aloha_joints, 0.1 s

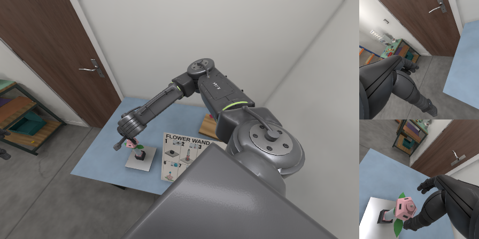R joints 85 39 -106 121 37 -71 88, 475 -80 247, 0 -1 -100, 99 14 0, 70, tips 12 -2 104, 20 80 106, 5 81 105, -8 34 55, -18 33 49. L joints 114 49 -110 105 73 -64 62, 575 198 425, 0 0 -100, -100 0 0, 81, tips 13 10 103, 18 -89 104, 3 -90 105, -11 -90 102, -24 -88 86. Torso joints 838. Base. Head -44 51. Camera 108 -52 742, 44 -44 -78, -70 -72 0
[1.997, 0.856, -1.917, 1.836, 1.272, -1.125, 1.074, 1.00, 0.013, 0.010, 0.103, 0.018, -0.089, 0.104, 0.003, -0.090, 0.105, -0.011, -0.090, 0.102, -0.024, -0.088, 0.086, 1.475, 0.681, -1.858, 2.120, 0.645, -1.236, 1.537, 0.87, 0.012, -0.002, 0.104, 0.020, 0.080, 0.106, 0.005, 0.081, 0.105, -0.008, 0.034, 0.055, -0.018, 0.033, 0.049, 0.838, 0.000, 0.000, 0.000, -0.774, 0.897]

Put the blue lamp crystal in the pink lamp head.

[1.997, 0.856, -1.917, 1.836, 1.272, -1.125, 1.074, 1.00, 0.013, 0.010, 0.103, 0.018, -0.089, 0.104, 0.003, -0.090, 0.105, -0.011, -0.090, 0.102, -0.024, -0.088, 0.086, 1.481, 0.683, -1.853, 2.123, 0.656, -1.239, 1.531, 0.87, 0.013, -0.002, 0.104, 0.020, 0.080, 0.105, 0.005, 0.081, 0.105, -0.008, 0.034, 0.055, -0.018, 0.033, 0.050, 0.838, 0.000, 0.000, 0.000, -0.774, 0.897]
